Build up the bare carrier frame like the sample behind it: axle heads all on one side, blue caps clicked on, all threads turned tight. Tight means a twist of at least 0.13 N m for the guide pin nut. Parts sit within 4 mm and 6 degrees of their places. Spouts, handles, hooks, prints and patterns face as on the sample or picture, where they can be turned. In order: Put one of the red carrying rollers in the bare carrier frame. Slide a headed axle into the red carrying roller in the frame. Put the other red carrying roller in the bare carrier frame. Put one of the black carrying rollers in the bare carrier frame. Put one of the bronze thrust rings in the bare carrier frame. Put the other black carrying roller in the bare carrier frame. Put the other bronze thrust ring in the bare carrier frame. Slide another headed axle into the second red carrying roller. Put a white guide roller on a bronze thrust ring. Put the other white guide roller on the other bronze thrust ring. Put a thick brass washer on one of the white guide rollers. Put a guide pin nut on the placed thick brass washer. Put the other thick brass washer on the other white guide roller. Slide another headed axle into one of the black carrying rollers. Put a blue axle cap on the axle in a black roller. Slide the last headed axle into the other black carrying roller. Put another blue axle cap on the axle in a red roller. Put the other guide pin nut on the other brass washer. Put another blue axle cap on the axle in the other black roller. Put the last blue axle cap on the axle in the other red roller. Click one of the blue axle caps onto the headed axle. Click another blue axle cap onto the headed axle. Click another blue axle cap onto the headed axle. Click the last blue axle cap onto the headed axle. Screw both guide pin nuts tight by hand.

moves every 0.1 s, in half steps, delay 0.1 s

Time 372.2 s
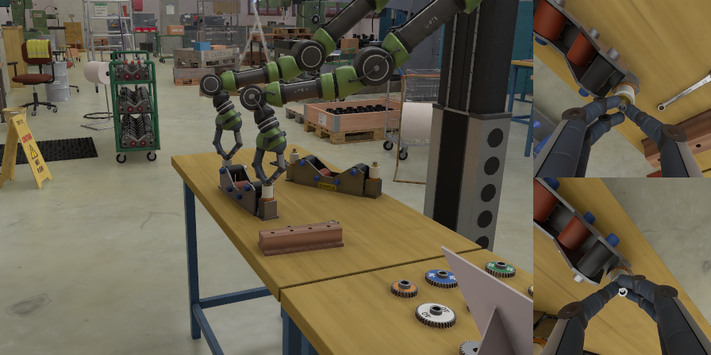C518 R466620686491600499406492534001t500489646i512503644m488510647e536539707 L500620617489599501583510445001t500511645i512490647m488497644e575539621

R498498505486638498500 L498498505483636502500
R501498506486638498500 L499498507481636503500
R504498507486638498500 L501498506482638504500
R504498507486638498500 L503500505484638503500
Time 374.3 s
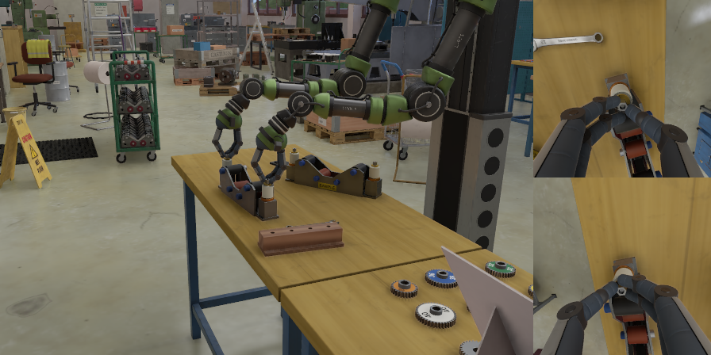C518 R466620689491600498593509535004t500486647i512503644m488510647e573564713 L501619619489599499401489488003t500513646i512489647m488498644e611563618

Rt500494499i500509501m500507500 Lt500506500i500493500m500490501
Rt500496499i500510502 Li500492501m500489502
Rt500498500i500509502 Lt500502500i500492501m500490502
R503498501i500506501 Li500493501
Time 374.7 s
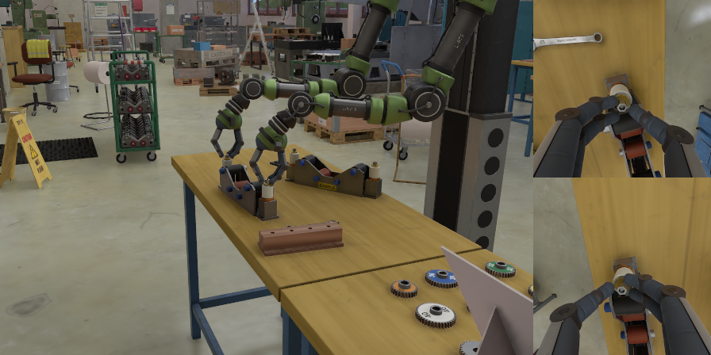C518 R466620689491600498593509535017t500480646i512512645m488517647e573564713 L501620619489599499401489488016t500519646i512484646m488488645e611564618

Rt500501500i500504501 Li500499500m500496501
Li500502500
hold
R502498499500486500500 L502498499503486501500
R502500499504450500500 L500498500506450499500
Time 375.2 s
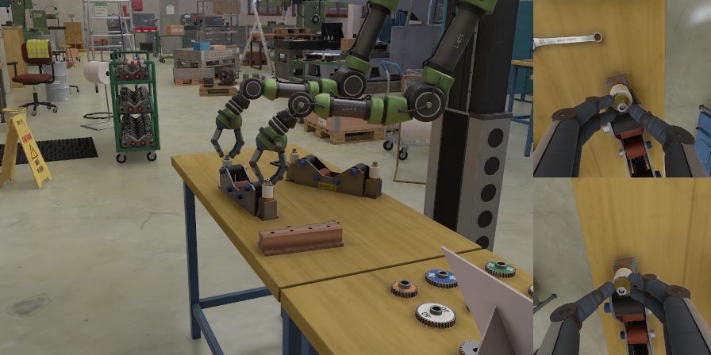C518 R466620689491600498593509535019t500481646i512517646m488518647e573564713 L501620619489599499401489488019t500518645i512482647m488483647e611564618

R499498498507412501500 L500498500511412499500
R497498499510382502500 L497498499513382500500
R495496498511368504500 L495498498513368500500
R496498495511360504500 L493496495513360500500
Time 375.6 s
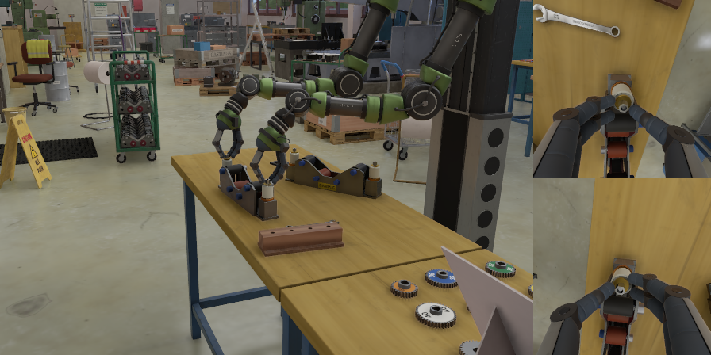C518 R466620689492600499574506567019t500481646i512517646m488518647e569562715 L501620619490599501413491452019t500518645i512482647m488483647e608562620

R496496493509358505500 L495496494513358500500
R498496492508356503500 L498496492513356500500
R500496491510356502500 L501496493513356500500
R503494492510356502500 L503494492513356500500
